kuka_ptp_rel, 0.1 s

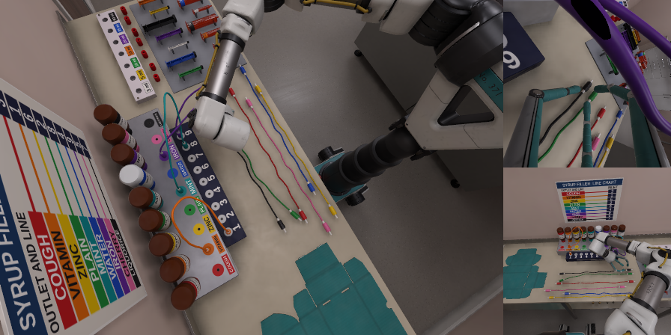R joints 85 49 -102 91 -125 110 15, 503 -437 47, -8 -72 -69, -86 -30 41, 32, tips 0 -22 200, 20 12 200, -19 11 200. Torso joints 393. Base. Camera 624 -16 784, -18 -20 -96, -88 48 7

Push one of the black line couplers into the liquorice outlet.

PTP_REL {A1 0.01, A2 0.50, A3 -0.11, A4 0.00, A5 -0.22, A6 -0.37, A7 -0.37}
GRIP(32.6)
